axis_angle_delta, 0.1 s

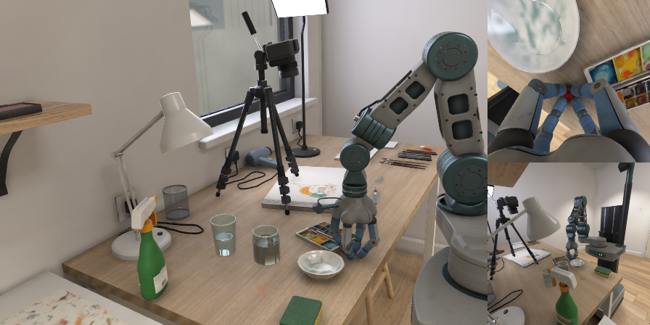R 360 -80 17, 0 0 -100, 0 -100 0, 19, tips 0 -19 157, 18 0 156, 0 19 157, -18 0 157. Camera 36 843 578, 55 -78 -30, -83 -56 -7

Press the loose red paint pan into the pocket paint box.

position: 0.0 0.0 0.1; rotation: -0.45 -0.67 -0.60 0.2; gripper: 1.7; thumb: 0.0 0.0 0.0; index: 0.0 0.0 0.0; middle: 0.0 -0.1 0.0; ring: 0.0 0.0 -0.1
